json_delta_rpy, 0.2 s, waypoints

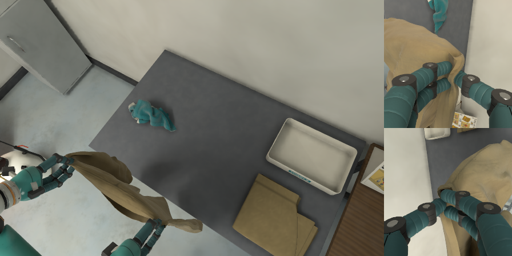R 402 8 533, 68 -11 -73, -71 12 -69, 0, tips 0 -11 144, 12 -1 146, -12 2 146. L 446 312 530, 68 -10 -73, 72 -12 68, 0, tips 0 14 145, 12 -3 147, -12 -3 146. Base. Camera 454 -137 1170, 32 24 -92, 39 -91 -10

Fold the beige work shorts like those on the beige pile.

{"right": {"position": {"x": -2.2, "y": -0.5, "z": -14.3}, "rotation": {"roll": -0.5, "pitch": -0.9, "yaw": -0.4}, "thumb": {"thumb_x": 0.0, "thumb_y": 27.0, "thumb_z": -16.3}, "index": {"index_x": 0.0, "index_y": -22.6, "index_z": -15.1}, "middle": {"middle_x": 0.0, "middle_y": -21.5, "middle_z": -13.3}}, "left": {"position": {"x": -1.6, "y": 0.7, "z": -15.3}, "rotation": {"roll": -0.6, "pitch": -1.1, "yaw": 0.1}, "thumb": {"thumb_x": 0.0, "thumb_y": -29.9, "thumb_z": -17.5}, "index": {"index_x": 0.0, "index_y": 25.7, "index_z": -15.3}, "middle": {"middle_x": 0.0, "middle_y": 22.4, "middle_z": -13.6}}, "base": {"forward": 0.1, "left": 0.0, "turn_left": 0.0}}
